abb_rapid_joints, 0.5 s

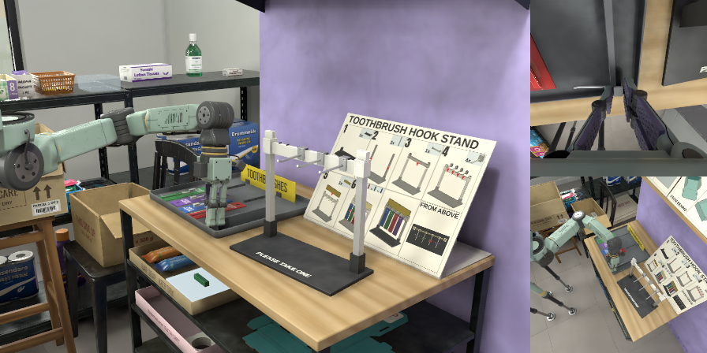R joints -41 92 78 109 74 94 -78, 649 -150 884, -12 -16 -98, 13 -98 14, 17. Torso joints 618. Base. Camera 221 -1261 1350, 44 85 -29, 89 -46 0
MoveAbsJ [-40.6,92.2,78.5,109.2,74.3,93.9,-77.7], vmax, fine, tool0;
g_MoveTo 17.2;
Set_torso [618.5];
Set_base [0.0,0.0,0.0];

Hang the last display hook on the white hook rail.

MoveAbsJ [-40.6,92.0,78.7,109.4,74.5,93.7,-77.7], vmax, fine, tool0;
g_MoveTo 0.2;
